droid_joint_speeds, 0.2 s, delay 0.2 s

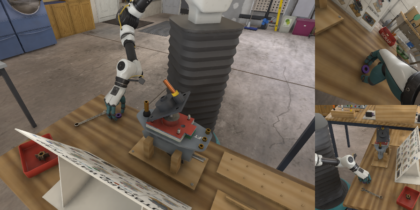R joints -38 39 96 -9 -40 81, 226 -499 15, 0 0 -100, 71 -70 0, 42, tips 14 18 124, 24 75 126, 6 75 125, -10 40 66, -22 40 59. Torso joints 450. Base. Camera 891 -458 562, -77 18 -61, 21 98 1

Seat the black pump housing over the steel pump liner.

[0.00, 0.00, 0.00, 0.01, 0.00, 0.00, 0.72, 0.001, 0.010, 0.001, 0.000, -0.023, 0.000, 0.000, -0.019, 0.000, 0.000, 0.000, 0.000, 0.000, 0.000, 0.000, 0.000, 0.000, 0.000, 0.00]
